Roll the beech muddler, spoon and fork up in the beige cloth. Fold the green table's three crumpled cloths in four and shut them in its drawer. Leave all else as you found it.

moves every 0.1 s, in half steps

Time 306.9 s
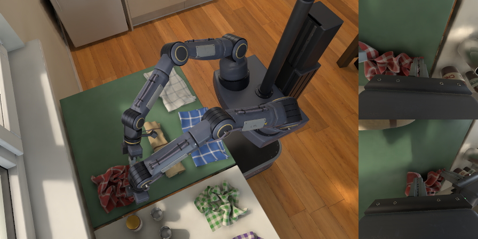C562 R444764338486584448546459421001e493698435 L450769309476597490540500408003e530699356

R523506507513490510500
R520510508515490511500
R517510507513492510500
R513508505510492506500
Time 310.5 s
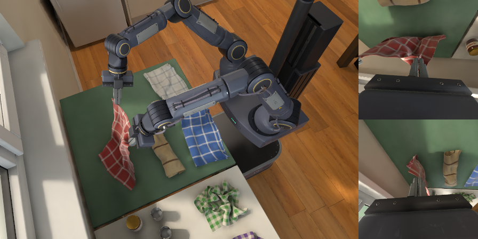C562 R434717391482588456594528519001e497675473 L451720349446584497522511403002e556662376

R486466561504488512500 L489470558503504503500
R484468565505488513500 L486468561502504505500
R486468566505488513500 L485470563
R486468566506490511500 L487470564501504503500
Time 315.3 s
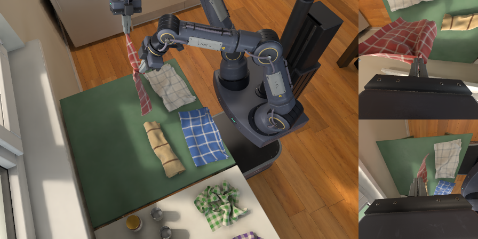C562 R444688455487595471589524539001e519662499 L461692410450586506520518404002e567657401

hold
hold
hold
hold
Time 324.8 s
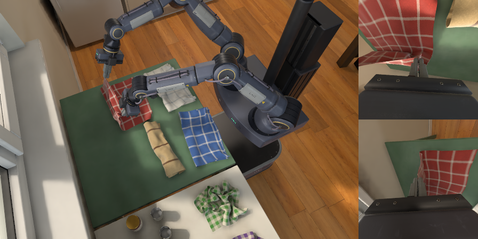C562 R412739439465586463580548535001e499680500 L434749396453588503525516404002e538681399

R536530519500500506500 L534512516498496495500e516488519
R536530519 L535512514498498495500e516488519
R534528516500498504500 L534514516498498495500
R533526515500498504500 L533516514498498495500
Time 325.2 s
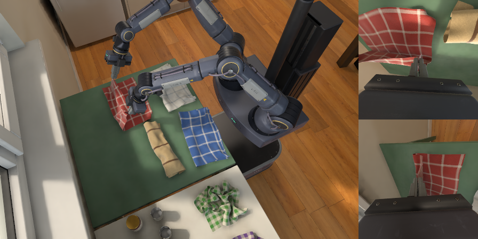C562 R418746443462584463578551536001e504676505 L441752400456590500527514405002e542678403

R534528516500500504500 L533518514
R534528516500500504500 L531516513500498496500
R533530515500500504500 L531518515498498495500
R533530515500500504500 L531520513498498495500
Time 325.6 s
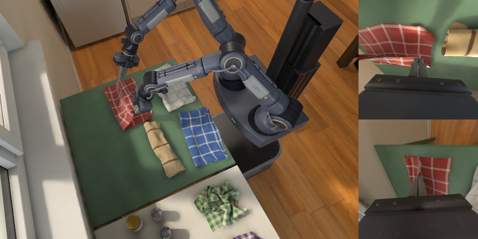C562 R425752447459583463576554536001e509674509 L447757403459591499529511405002e544676407

R533530515500500504500 L531522513498498495500
R533530514502498505500 L530520512498498495500
R531530513502498505500 L530522512498498495500
R530528512500500506500 L529520509498498495500
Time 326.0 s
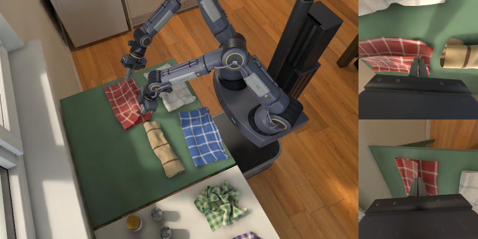C562 R431759450456582463574556537001e513672511 L453762406463593497531509405002e547676410

R524526510500500504500 L525518508498500495500
R519520506500500504500 L519514508497500497500
R514514503 L511510505499500497500
R510506502501500503500 L508504501
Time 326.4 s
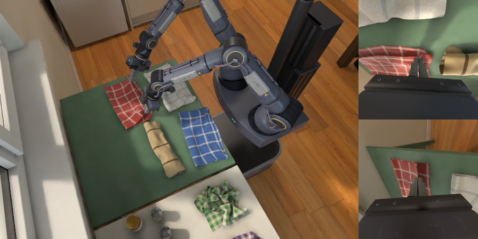C562 R435763452454581463573558536001e514671511 L456764407465594495531507405002e547676413

R506502500 L506502500
hold
hold
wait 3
R504498500 L503498499500498500500
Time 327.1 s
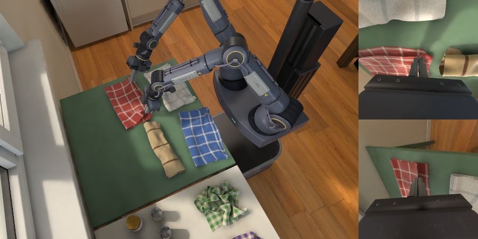C562 R435764452453580463572559537001e514671510 L456765407465594496531507405002e547676413

R506500500 L504500500
R508502501500498500500 L506502500
R510504502501498498500 L508504501498500499500
R514506503 L508506501
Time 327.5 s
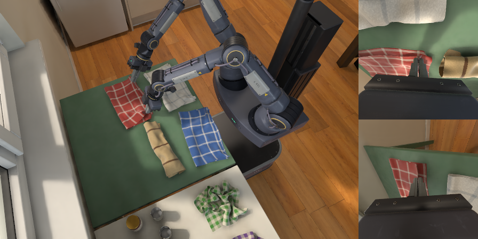C562 R436765452454581463572558538001e515671511 L457766408466594495531506405002e548676413

R516506504 L511510500
R513506505 L511508500
R511504505 L508506501
R508502501 L506504500
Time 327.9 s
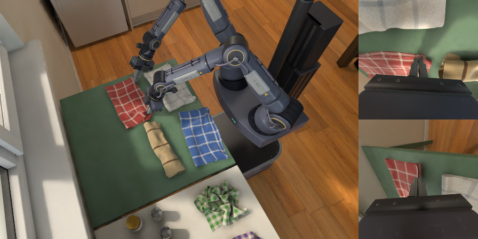C562 R438766453454581463573558537001e515670512 L458767408466594495532506405002e548676414

R506500500 L504504500
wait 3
R503498499500500500515 L503498499500500500531
hold
hold
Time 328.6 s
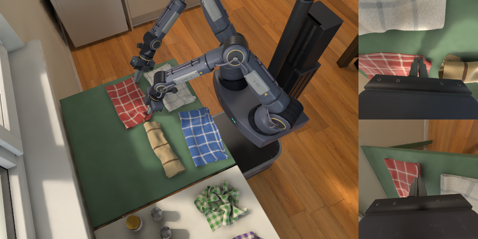C562 R439766453455581463573558537001e516670512 L459768408466594495531506405002e548676414

hold
hold
hold
hold
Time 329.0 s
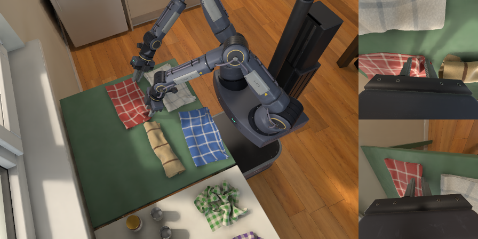C562 R439766453455581463573558537016e516670512 L459768408466594495532506405033e548676414

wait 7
R504496500 L503494499
R507496503 L503490499
R513492505 L503484499502500501500
R519490508 L503480499
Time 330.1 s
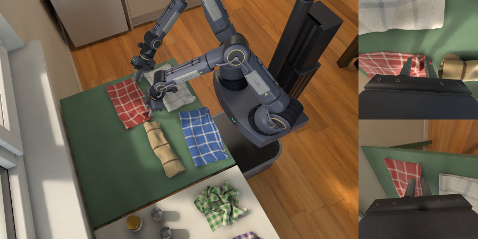C562 R440766454455581463573558537016e517670512 L459767408466594495532506405033e549675414

R520484508 L505474498
R520478508499502497500 L506468500
R521472506500502496500 L506464500
R519470506500502496508 L506464500
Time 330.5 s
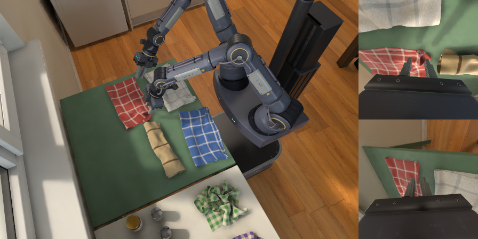C562 R444762456455582463574557537016e522667513 L459760408466594495531507405033e551673413

R517466505499504493500 L509466499
R514464503497506490500 L508468501e514492503
R509468504498506488500 L509474499e511494505
R506472502499504491500 L506478500
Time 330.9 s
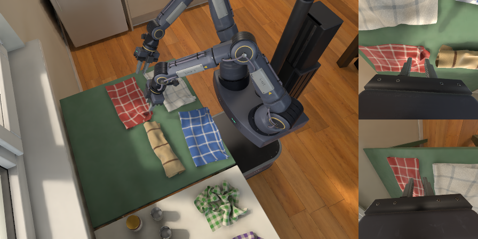C562 R447755457460584464579552533024e528664513 L461754408466594495532507405033e554670413

R503480499500502494500 L506486500
R503484499500502496500 L504490500
L503494499
hold
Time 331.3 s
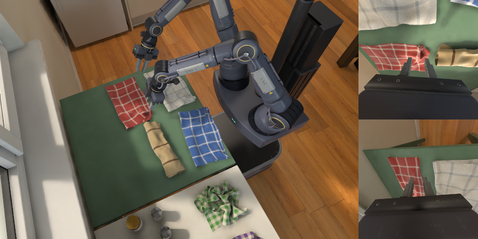C562 R447752458462585465581549532024e529664513 L461752409466594495531507405033e555669413

hold
hold
R502496496500502500500 L503498497500502500500
R500496496499506497500 L504496495
R499494493499510493500 L507492492502504501500
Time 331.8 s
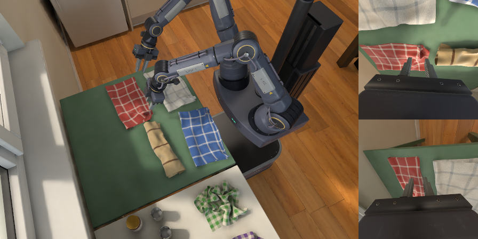C562 R447752457462586465582549530024e528663512 L461752408466594496531507405033e555669413

R498492488499516491500 L509490489504508502500
R498488484500522489500 L512488486504510500500
R495486481500524485504 L514486482504512500500
R495488481499526482500 L515484480504514502500
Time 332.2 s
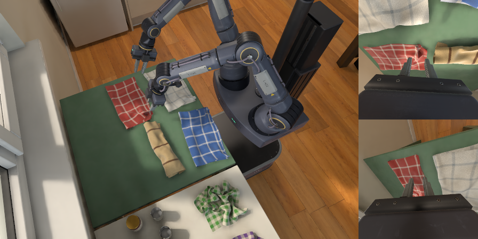C562 R445750454465589470590541517024e526663509 L463749405465594501524509403033e557666407

R495490481499528482500 L515484480502514501500
R495490481500528485500 L516484483500514500500
R493490480500528485500 L516484483500516500497
R495490481499526487500 L516486481500516500507
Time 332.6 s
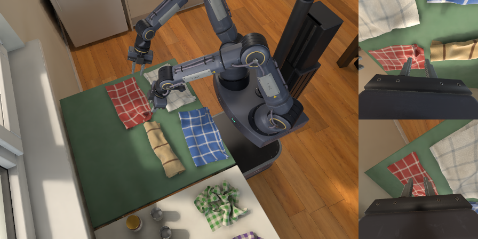C562 R444748451470592475595531500028e521664505 L466747402465594505515510402033e559662401

R495492481499526487505 L516488481498516499500
R495494481498526488500 L516490483497516501500
R493494480498524488500 L516492483497516501500
R495496481500524489500 L516492483496516500500
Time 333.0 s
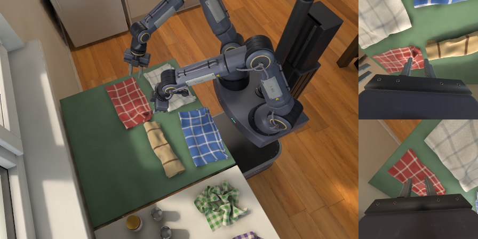C562 R442747446476595480596520479033e516665501 L469744398466594508501509400030e562659396

R495498481499524491500 L516494483493518501500
R494498483499524493500 L518496483493518501500
R494498483500524494504 L518494483493518501500
R495500481500522494500 L518496483490518503500
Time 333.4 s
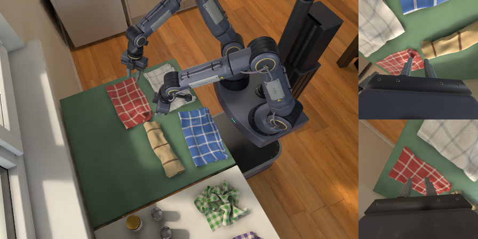C562 R441747443478596484592515464033e512666497 L472744395466594508489504401030e564657392

R495500481500522494500 L517496485490520503500
R494500483500522494500 L517496485488520502500
R495502481500522494500 L518496483488520502500
R494504483500522494500 L517496485486520503500
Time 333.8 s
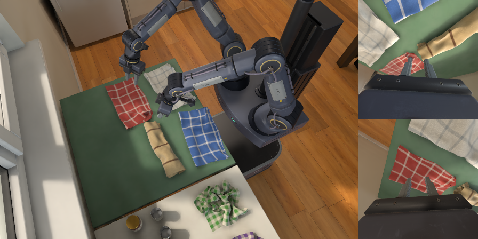C562 R439748438481598488585510448037e508668493 L476743392466594505473495404030e567655390

R496502483500522494503e478516485 L519496486486520503500
R494504483500522494500e478516485 L519496486483522504500
R494504483500520494500 L519496486483522504500
R495506481500520494500 L518498488481524503500
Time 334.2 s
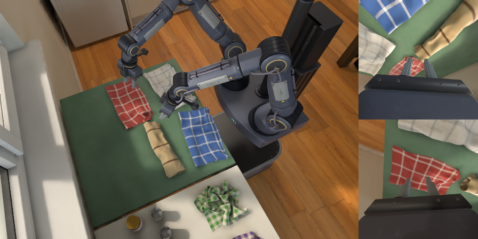C562 R437749435485598491576506435040e504670489 L479742389464593500458483411030e571654389

R497506481500520494500 L521498487481524503500
R494508483500520496500 L519496486481524505500e520492508
R494508483500520496500 L521496487478524506500e520492510
R494508483500518496500 L520498489476526505500e521494506
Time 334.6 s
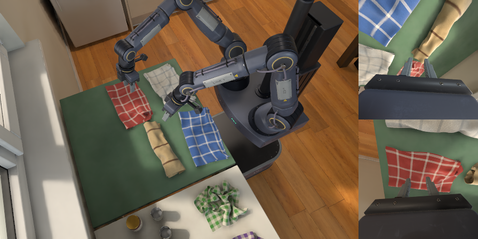C562 R436751431488599493565503424040e500673485 L483742386460591492444469423030e576652390

R496510483500518494506 L520498489476526505500
R496510483500518494500 L520498489476526505500
R494512483500518496500 L520498489476526505500
R493512484502516496500 L520498489474526505500
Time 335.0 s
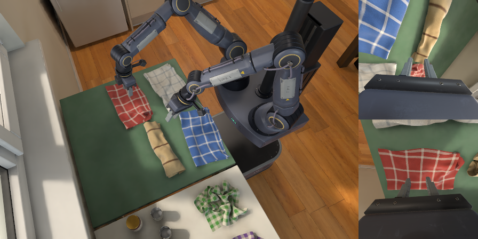C562 R434754427491599495554501416040e497676480 L487742384455588485431455443030e581651391

R495512485502516496500 L520498489474526507500
R496510488501514498500 L518498492478522506500
R498510488501510498500 L516498493481518505500
R499506493500506500500 L510498496488512504500
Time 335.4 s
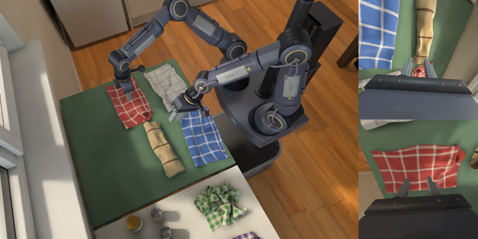C562 R433756425493600497546500411046e495678476 L490742382449584479426445462030e586650393

R500504496498504499500 L506500496493508501500
hold
R503498499500500500500
hold
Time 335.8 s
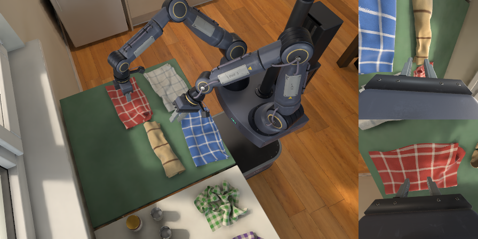C562 R433757424494600496544499410046e494679476 L490742382447582478424443468030e586650394

hold
R502502501
R502508501501500498500
R502516501
